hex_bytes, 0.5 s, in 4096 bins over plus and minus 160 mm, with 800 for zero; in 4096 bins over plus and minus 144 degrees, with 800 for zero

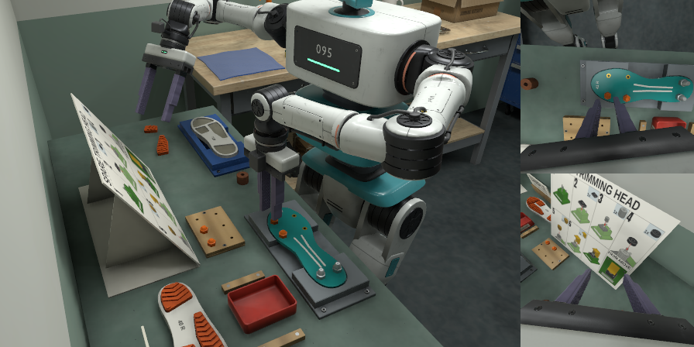R -276 509 1046, -30 82 -49, -85 0 52, 76. L 16 631 806, 0 100 0, 60 0 -80, 30. Base. Camera 702, -1 55 83, 100 1 0

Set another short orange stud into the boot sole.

8008008008008008006765C37427D27FF8014C5C32800800800
